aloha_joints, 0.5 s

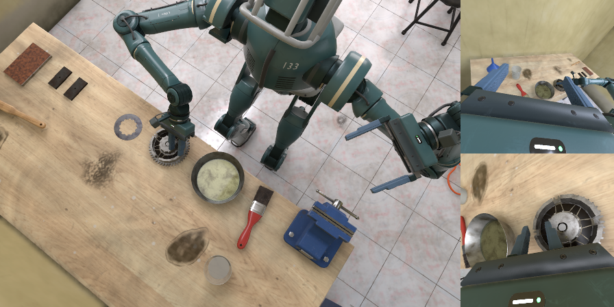R joints 77 51 -84 127 -130 70 85, 470 -126 57, 57 22 -79, 0 -96 -27, 32. L joints 56 79 20 115 -68 87 16, 320 338 469, 80 -53 -29, -53 -84 6, 110. Torso joints 364. Camera 621 208 1130, -22 -16 -96, -58 81 0
[0.982, 1.385, 0.347, 2.003, -1.180, 1.526, 0.272, 1.00, 1.346, 0.892, -1.458, 2.212, -2.270, 1.228, 1.484, 0.29, 0.364]

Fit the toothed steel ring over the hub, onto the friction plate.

[0.984, 1.387, 0.345, 2.003, -1.178, 1.524, 0.272, 1.00, 1.395, 0.947, -1.447, 2.231, -2.203, 1.273, 1.445, 0.67, 0.364]
